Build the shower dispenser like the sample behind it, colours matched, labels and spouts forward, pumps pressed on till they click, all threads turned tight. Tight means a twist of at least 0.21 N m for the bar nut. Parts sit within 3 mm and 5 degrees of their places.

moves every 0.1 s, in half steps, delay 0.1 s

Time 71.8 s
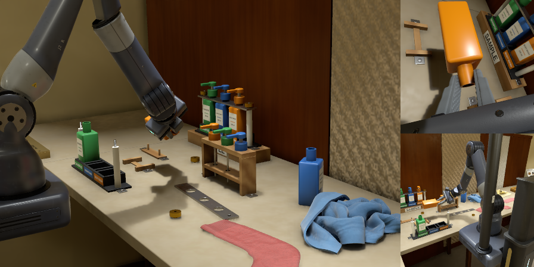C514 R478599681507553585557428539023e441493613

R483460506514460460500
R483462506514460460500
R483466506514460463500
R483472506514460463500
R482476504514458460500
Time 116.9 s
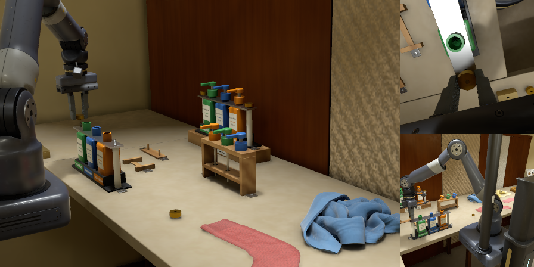C514 R408598712500600500415500447026e400493642

hold
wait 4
R501502499
R501506499
R501510499
R501510496
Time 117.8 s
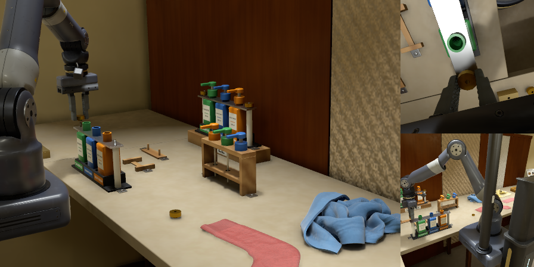C514 R408599713500600500415500447026e400494643

R501510496
R500510497
R499510499
R499508499
R500508497
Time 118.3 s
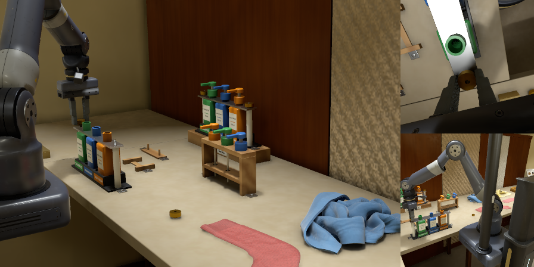C514 R409602712500600500415500447026e401495644

R500498497
hold
hold
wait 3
R500498497500524500500
R500498497500556500500
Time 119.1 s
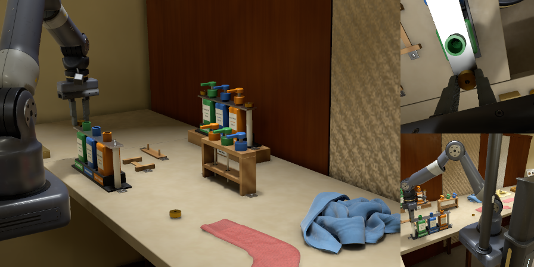C514 R409603713500600500412500453025e401495644

R500498497500586500500
R500498497500606500500
R500498497500616500500
R500498497500620500500
R500498497500618500500
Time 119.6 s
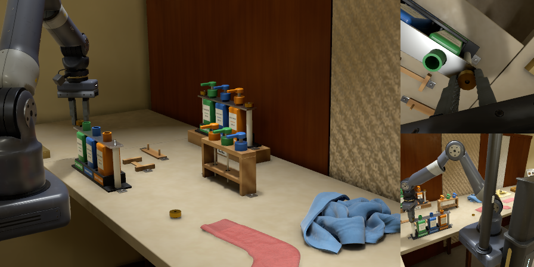C514 R409603713501600500411501545025e401495644

R500498497500618500500
R500498497500618500500
R500498497500618500500
R500498497500620500500
R500498497500618500500
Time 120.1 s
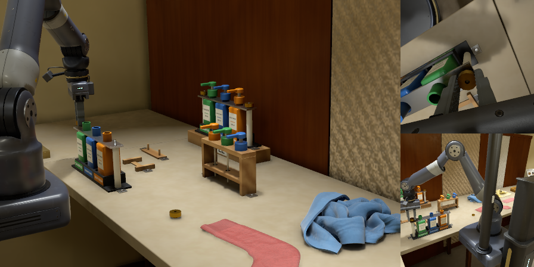C514 R409603713500600499500501600025e401495644

R500498497500618500500
R500498497500620500500
R500498497500620500500
R500498497500614500500
R500498497500596500500
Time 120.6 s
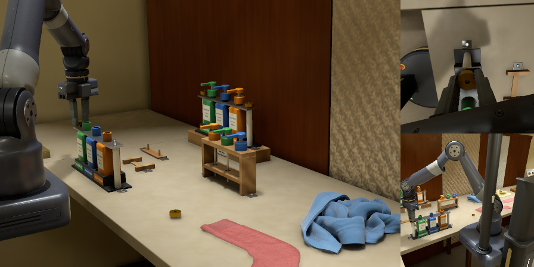C514 R409603713500600499583500555025e401495644

R500498497500574500500
R500498497500540500500
hold
hold
R500498497500500500512
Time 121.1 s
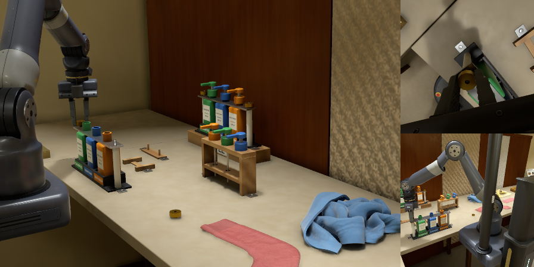C514 R409603713500600500599500514025e401495644

hold
hold
hold
R500500497501496499500
R500500497501474499500
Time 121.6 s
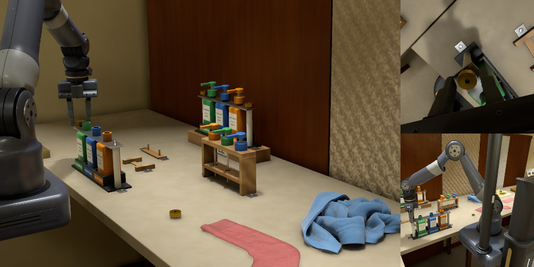C514 R409603712500600500599500515037e401495644

R500498497500448500500
R501498499500420500500
R501498499500400500500
R500498497500390500500
R499498499500388500500
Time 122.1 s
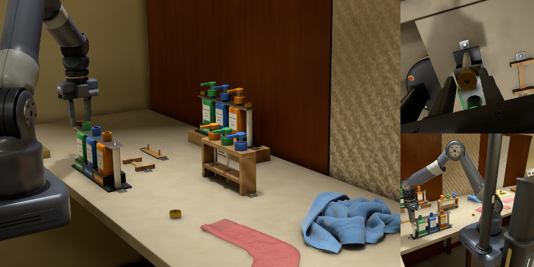C514 R409603712500600500570500572037e401494644

R499498499500386500500
R501500499500388500500
R501500499500388500500
R500498497500386500500
R500498497500386500500
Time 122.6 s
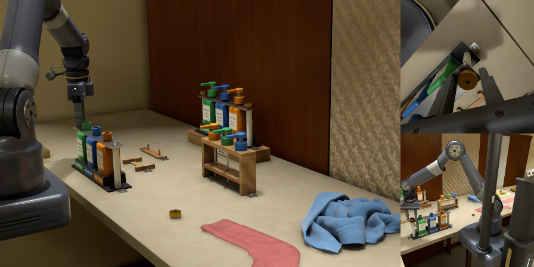C514 R409603713500600500472500596037e401495644

R500498497500388500500
R501498499500388500500
R501498499500386500500
R500500497500386500500
R499500499500388500500
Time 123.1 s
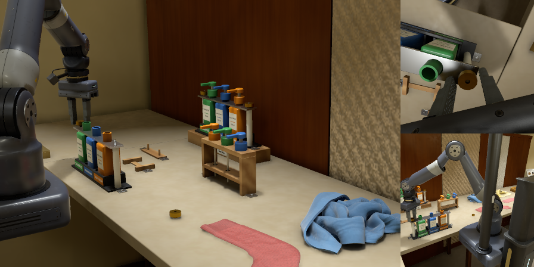C514 R409603712500600500403500524037e401495644

R499498499500388500500
R500498497500388500500
R501498499501386499500
R501498499501386499500
R500498497500386500500
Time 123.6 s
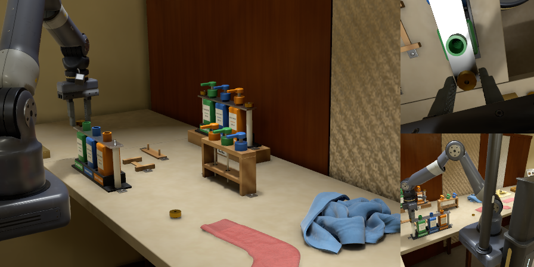C514 R409603713501600500431500427037e401495644

R500500497500388500500
R501500499500386500500
R500498497500386500500
R500498497500388500500
R500498497500390500500
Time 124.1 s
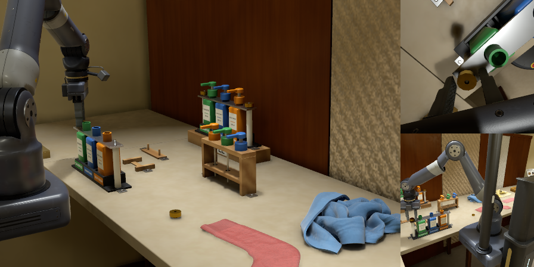C514 R409603712500600500529500404037e401495644

R500498500500408500500
R500498500500430500463
R500500497500462500500
hold
hold
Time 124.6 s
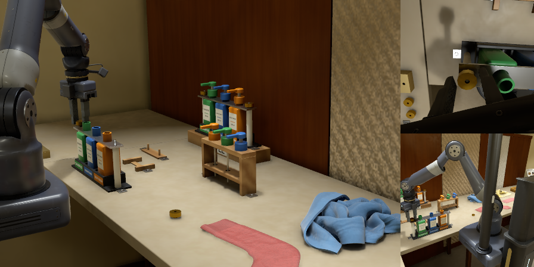C514 R409603712500600499580499440037e401495644

hold
hold
R501498499
hold
R501498499501504499500
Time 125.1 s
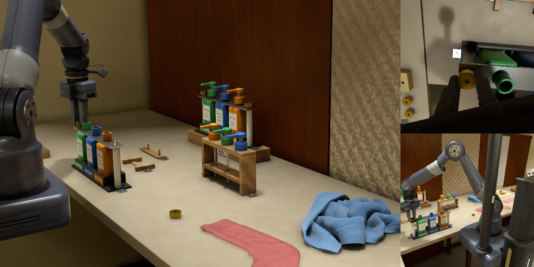C514 R408603712500600499580499440025e401495644

R501498499501526499500
R501498499500552500500
R501498499500582500500
R501498499501602499500
R501498499501612499500
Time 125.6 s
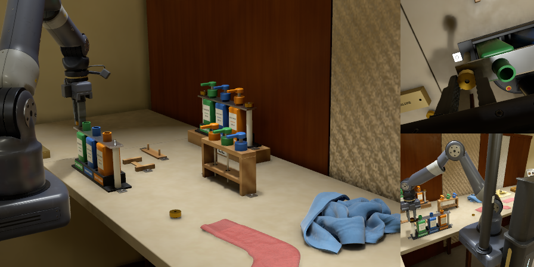C514 R408603713500600500525499403025e401495644

R501498499500614500500
R503498497500612500500
R501498496500614500500
R501498496500614500500
R501498496500614500500
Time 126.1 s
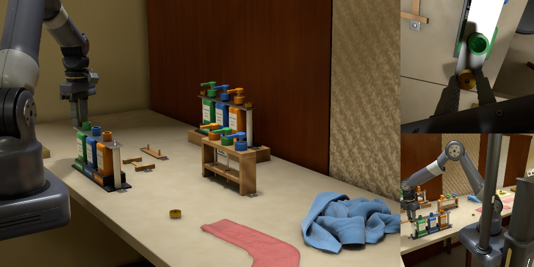C514 R408603713500600500436500423025e401495644

R501498496500614500500
R501498496500614500500
R501498496500614500500
R500498494500614500500
R500498494500612500500
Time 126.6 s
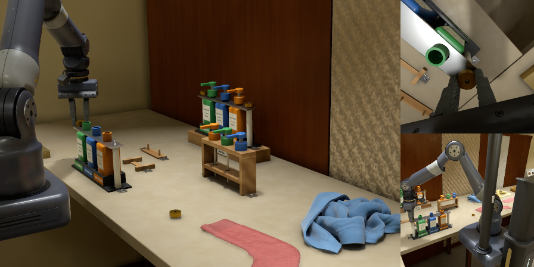C514 R409603713500600500402500518025e401495644

R500498494500612500500
R499498496500614500500
R499498496500614500500
R499498496500614500500
R499498496500612500500
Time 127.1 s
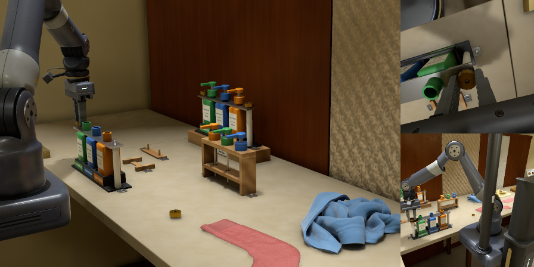C514 R409603713500600500466500594025e401495644

R499498496500614500500
R499498496500614500500
R499498496500612500500
R497498497500612500500
R499498499500614500500
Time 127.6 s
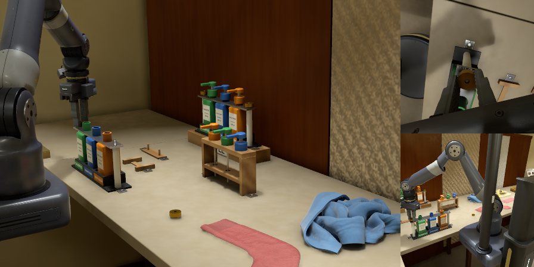C514 R409603712501600500565500576025e401495644

R499498499500610500500
R499498499500592500500
R499498499500568500500
R499498499500538500500
R499498499500514500500
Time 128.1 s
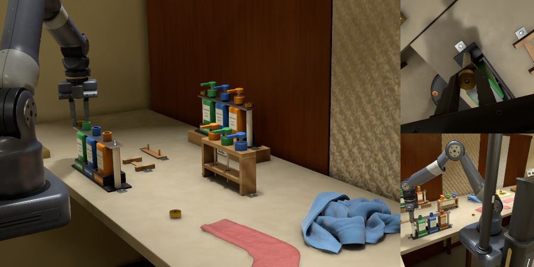C514 R409603712501600499599500513025e401495644

hold
hold
R499498499500498500512
hold
hold
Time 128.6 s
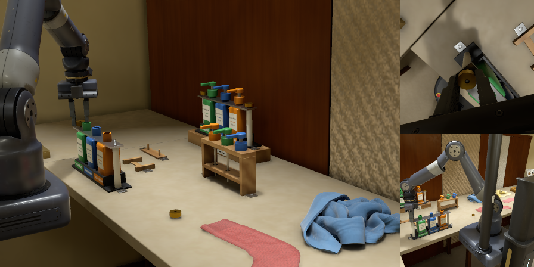C514 R408603712501600499599500512036e401495644

hold
R503500497500496500500
R503500497500474500500
R500498497500448500500
R499498499500420500500
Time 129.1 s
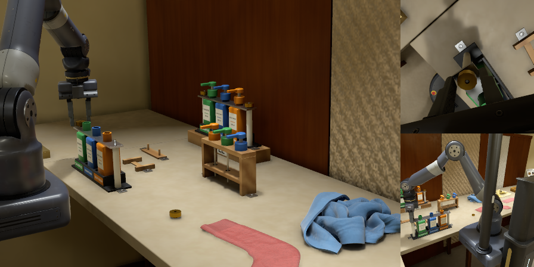C514 R408603712501600499593500538037e401495645

R500498497500398500500
R501498499500388500500
R501498499500388500500
R500500497500390500500
R500500497500388500500
